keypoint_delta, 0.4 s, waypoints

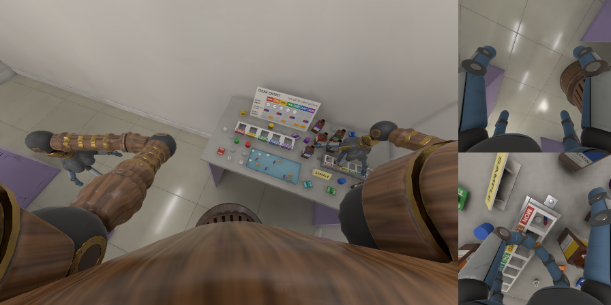R 619 800 352, -1 100 -1, 62 1 79, 5, tips 0 -11 162, 132 0 168, 0 14 162, -132 0 168. L -683 768 287, 0 100 0, 67 0 74, 195, tips 0 110 179, 110 0 179, 0 -110 179, -110 0 179. Camera 840, 0 90 45, 100 0 0

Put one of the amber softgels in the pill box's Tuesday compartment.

R499503500499500496504500504t500498500i501500499m500503500r500500500 L500500500
